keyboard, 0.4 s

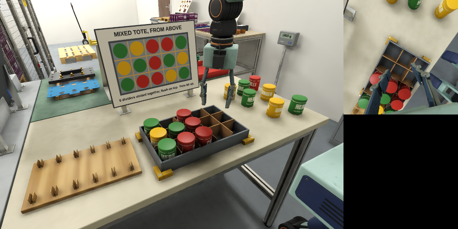R 142 310 579, 0 100 0, 95 0 -33, 68. Base. Camera 436, -2 53 85, 100 4 0

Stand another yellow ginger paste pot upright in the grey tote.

> d42 f2 w82 x1
